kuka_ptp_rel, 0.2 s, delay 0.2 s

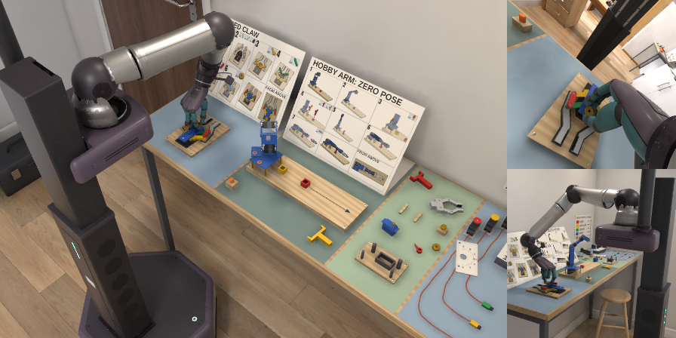R joints 17 86 44 80 135 -74 34, 431 77 52, 0 0 -100, -100 -9 0, 14, tips 16 32 124, 25 60 126, 6 61 125, -10 43 56, -22 42 51. Torso joints 863. Base. Camera -442 -1038 1248, 50 49 -72, 68 -74 -3

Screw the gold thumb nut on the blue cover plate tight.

GRIP(15.5)
SET_thumb({thumb_x -2.6, thumb_y -11.8, thumb_z 2.9})
SET_index({index_x 1.3, index_y 7.8, index_z 2.0})
SET_middle({middle_x 0.1, middle_y 5.6, middle_z 1.2})
